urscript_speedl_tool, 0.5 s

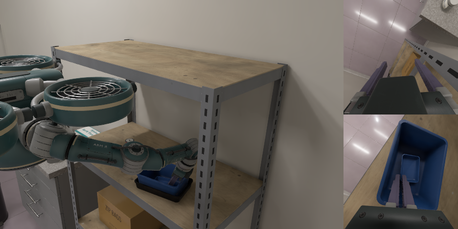R 5 662 896, -35 89 29, 32 -18 93, 6. L -540 666 1176, 0 100 0, 21 0 98, 80. Camera 699, 1 37 93, 100 -2 0

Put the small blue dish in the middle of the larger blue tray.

speedl(in_tool([0.011, 0.005, -0.037, 0.00, 0.00, 0.00]), a=5) # right
rq_move(212) # right
speedl(in_tool([0.000, 0.000, 0.000, 0.00, 0.00, 0.00]), a=5) # left
rq_move(0) # left
